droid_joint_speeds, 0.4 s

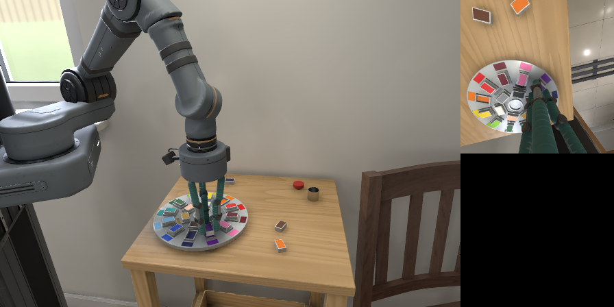R joints -49 95 40 114 -8 30 -57, 398 -133 43, -1 0 -100, 6 -100 0, 23. Torso joints 760. Base. Camera 307 -753 500, 22 89 -41, 97 -26 -4

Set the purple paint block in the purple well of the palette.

[0.00, 0.00, 0.01, 0.00, 0.00, -0.01, 0.00, 0.85, 0.000, 0.000, 0.000, 0.000]
